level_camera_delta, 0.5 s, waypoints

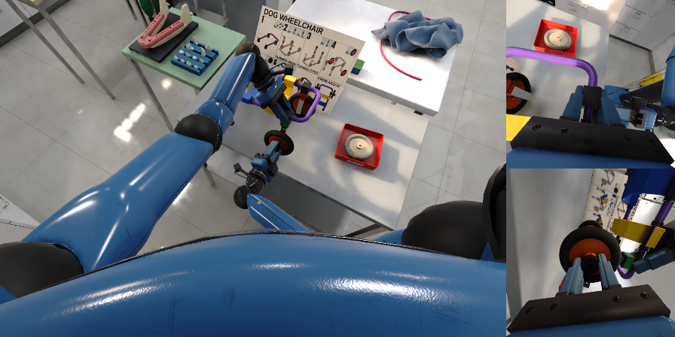R 82 725 407, 48 14 87, -32 -89 32, 30. L 113 623 471, 58 69 -43, -48 -14 -87, 30. Base. Camera 821, 0 91 41, 100 0 0

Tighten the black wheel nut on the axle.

R499500500442484396510 L499499500500500500470 B500500500
